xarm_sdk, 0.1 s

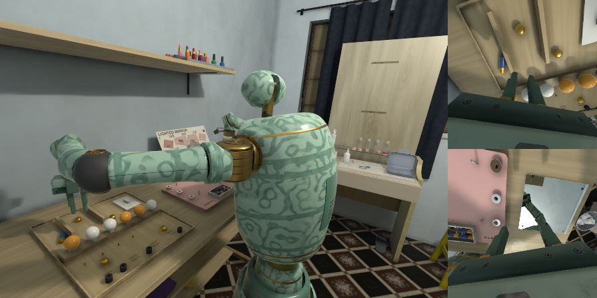R 459 -307 145, 0 -1 -100, 34 -94 1, 61. L 563 444 103, -1 -1 -100, -49 -87 2, 22. Base. Camera -171 701 500, 53 -81 -26, -83 -56 5
right.set_servo_cartesian([459.3, -307.5, 144.5, 179.5, -0.1, 19.8])
right.set_gripper_position(471)
left.set_servo_cartesian([562.6, 444.5, 103.5, 178.9, 0.3, -29.1])
left.set_gripper_position(169)
base.move(0.0, 0.0, 0.0)

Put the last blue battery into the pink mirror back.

right.set_servo_cartesian([459.4, -307.7, 144.3, 179.5, -0.1, 19.8])
left.set_servo_cartesian([579.3, 488.1, 99.2, 179.7, 0.3, -27.4])
